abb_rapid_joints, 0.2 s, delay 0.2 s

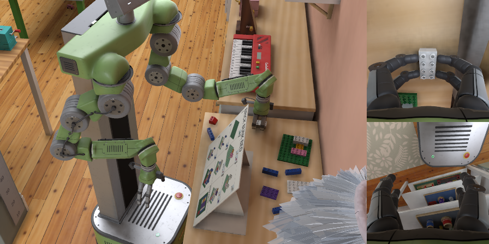R joints -22 -62 25 130 36 -112 -31, 159 -166 648, 0 0 -100, 0 100 0, 126, tips 18 -74 147, 18 74 147, -18 74 147, -18 -74 147. L joints 16 -14 64 59 126 140 27, 477 308 728, 0 0 -100, -12 99 0, 31, tips 18 23 130, 18 -24 130, -18 -24 130, -18 24 130. Torso joints 572. Base. Camera 767 -1161 2109, -30 67 -68, 92 40 -2
T_ROB_R: MoveAbsJ [-22.3,-62.4,24.8,129.5,36.5,-112.0,-31.2], vmax, fine, tool0;
T_ROB_R: g_MoveTo 126.1;
T_ROB_R: Set_thumb [18.4,-73.9,146.7];
T_ROB_R: Set_index [18.4,73.7,146.7];
T_ROB_R: Set_middle [-18.4,73.7,146.7];
T_ROB_R: Set_ring [-18.4,-73.7,146.7];
T_ROB_L: MoveAbsJ [15.6,-13.7,63.8,58.9,125.7,140.3,27.1], vmax, fine, tool0;
T_ROB_L: g_MoveTo 30.8;
T_ROB_L: Set_thumb [18.0,22.8,130.4];
T_ROB_L: Set_index [18.4,-24.0,130.2];
T_ROB_L: Set_middle [-18.4,-23.7,130.2];
T_ROB_L: Set_ring [-18.4,23.5,130.3];
Set_torso [572.1];
Set_base [0.0,0.0,0.0];

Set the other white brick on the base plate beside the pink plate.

T_ROB_R: Set_thumb [18.4,-73.8,146.7];
T_ROB_R: Set_index [18.4,73.6,146.7];
T_ROB_R: Set_ring [-18.4,-73.6,146.7];
T_ROB_L: g_MoveTo 12.0;
T_ROB_L: Set_thumb [18.0,13.8,126.4];
T_ROB_L: Set_index [18.4,-10.0,123.2];
T_ROB_L: Set_middle [-18.4,-9.7,123.2];
T_ROB_L: Set_ring [-18.4,9.5,123.3];
Set_base [-0.1,0.0,0.0];
